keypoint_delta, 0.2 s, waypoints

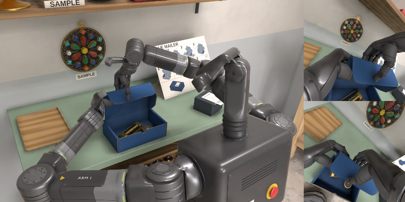R -100 565 1015, 10 98 -16, -55 19 82, 51, tips 15 13 124, 21 79 125, 4 80 125, -12 80 122, -27 82 109. L -141 592 1013, 63 33 70, 69 18 -70, 4, tips 15 -35 123, 22 -53 125, 4 -55 124, -13 -56 122, -27 -60 109. Base. Camera 1569, 2 51 86, 100 -4 0

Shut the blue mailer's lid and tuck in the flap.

R500502501490504514507498489t501507500i500498500m500499500r500495500l500495500 L501500499496500503502501496t502491497i499506497m500503498r500502499l500501500 B500500500
